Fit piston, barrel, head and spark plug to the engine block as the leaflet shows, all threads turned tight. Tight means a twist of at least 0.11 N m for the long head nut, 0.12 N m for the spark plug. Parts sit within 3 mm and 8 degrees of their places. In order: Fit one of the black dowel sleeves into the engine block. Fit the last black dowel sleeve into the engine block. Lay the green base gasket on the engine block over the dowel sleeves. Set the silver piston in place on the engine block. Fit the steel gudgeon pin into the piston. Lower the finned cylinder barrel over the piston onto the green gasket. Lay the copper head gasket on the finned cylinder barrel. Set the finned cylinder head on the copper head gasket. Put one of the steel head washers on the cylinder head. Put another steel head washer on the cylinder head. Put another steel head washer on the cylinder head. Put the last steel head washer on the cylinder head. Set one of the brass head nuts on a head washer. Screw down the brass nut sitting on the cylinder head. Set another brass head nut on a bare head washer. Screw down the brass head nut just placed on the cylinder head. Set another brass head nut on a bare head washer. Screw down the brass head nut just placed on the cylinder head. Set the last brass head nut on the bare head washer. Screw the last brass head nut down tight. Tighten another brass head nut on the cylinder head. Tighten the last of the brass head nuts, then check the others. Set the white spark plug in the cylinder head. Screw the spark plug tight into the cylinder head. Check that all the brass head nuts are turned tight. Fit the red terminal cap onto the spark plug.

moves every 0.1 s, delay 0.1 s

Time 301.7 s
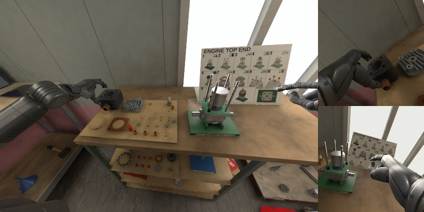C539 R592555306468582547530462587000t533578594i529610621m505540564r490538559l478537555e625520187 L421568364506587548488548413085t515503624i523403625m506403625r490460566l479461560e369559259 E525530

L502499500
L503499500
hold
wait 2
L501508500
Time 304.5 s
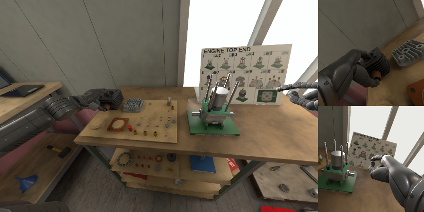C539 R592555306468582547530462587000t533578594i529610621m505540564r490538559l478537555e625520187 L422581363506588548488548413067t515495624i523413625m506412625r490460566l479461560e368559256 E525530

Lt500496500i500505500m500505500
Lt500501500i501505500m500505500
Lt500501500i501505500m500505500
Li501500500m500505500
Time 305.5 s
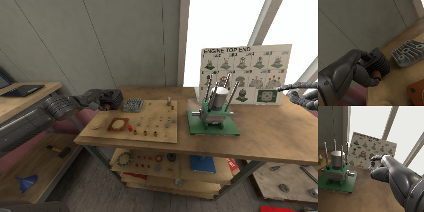C539 R592555306468582547530462587000t533578594i529610621m505540564r490538559l478537555e625520187 L422581363506588548488548413056t515492624i524420625m506423626r490460566l479461559e368559256 E525530

Lr500500497l501499497
Lt504455487i498523495m499524492r500500497
Li499523495r500500497l501499498
Lr500500497l500500498
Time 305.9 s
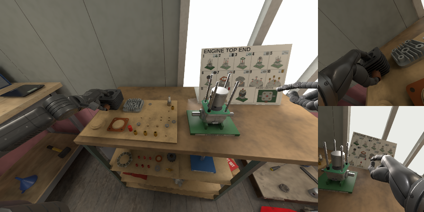C539 R592555306468582547530462587000t533578594i529610621m505540564r490538559l478537555e625520187 L422581363506588547488547413051t515489624i523422625m507424625r490460562l479460556e368558257 E525530

hold
Lr500499497l500500498
hold
hold
Lr500499499l500499498
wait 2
Lr499499499
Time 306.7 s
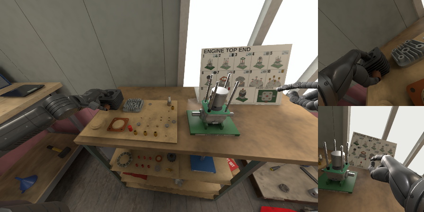C539 R592555306468582547530462587000t533578594i529610621m505540564r490538559l478537555e625520187 L422581363506588547488547413051t515489624i523422625m508425625r490458556l478458551e368558257 E525530

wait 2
L501496500
L501493499
L501490499e500504499
L501488499
L501485499t504453487i499520496m498521492r500499500
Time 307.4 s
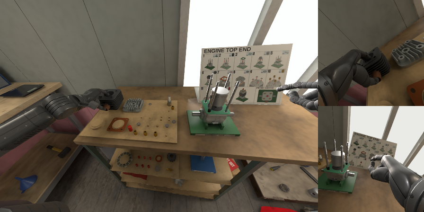C539 R592555306468583547530462588000t533578594i529610621m505540564r490538559l478537555e625520187 L422580363506589546488546412051t515490624i523424625m508426625r490458556l478458551e368558257 E525530

L501482498
L501480497i499520495
L501479497
L501478496504500499500
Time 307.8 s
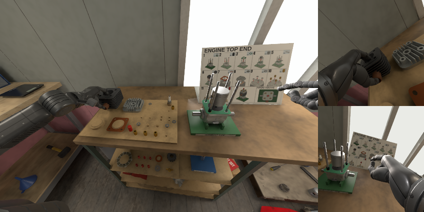C539 R592554305468583547530462587000t533578594i529610621m505540564r490538559l478537555e625520186 L422577362506589545488546412051t515492624i523425625m508427626r490457556l478458551e369558257 E525530

L501483497505500499500
hold
L500492497
hold
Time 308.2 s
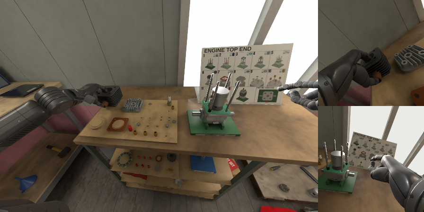C539 R592554305468583547530462587000t533578594i529610621m505540564r490538559l478537555e625520186 L422574362506588546488547412051t515492624i523425625m508427626r490457556l478458551e369558257 E525530

hold
L501492497504500500500
hold
hold
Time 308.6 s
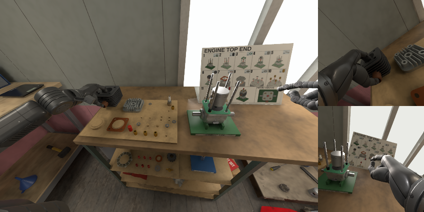C539 R592554305468583547530462587000t533578594i529610621m505540564r490538559l478537555e625520186 L422574362506588547488547413051t515492625i523425625m508427626r490457556l478458551e369558257 E525530

L500492498504500499500
hold
hold
hold
hold
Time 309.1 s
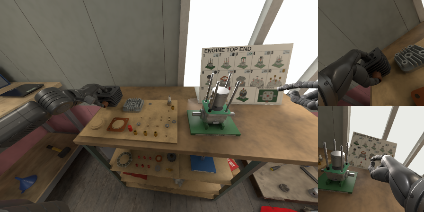C539 R592554305468583547530462587000t533578594i529610621m505540564r490538559l478537555e625520186 L422574363507588547488548413051t515492625i523425625m508427626r490457556l478458551e369558257 E525530

L501491497504500500500
L500489496
hold
hold
hold
